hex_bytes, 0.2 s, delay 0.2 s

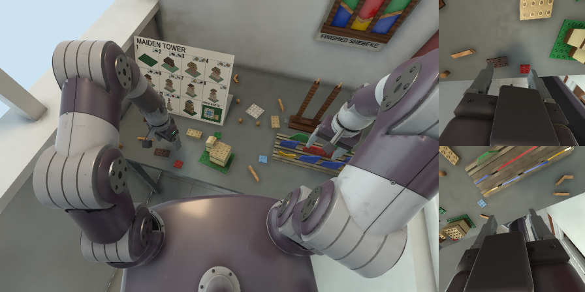R 321 570 295, 0 100 1, 85 0 -53, 71. L -195 696 389, 0 100 0, 86 -1 -52, 75. Base. Camera 789, 0 88 47, 100 0 0

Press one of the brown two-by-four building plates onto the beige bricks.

7FE7FC7FF8008008003FE7DF78289F7FE7ED729326800800800
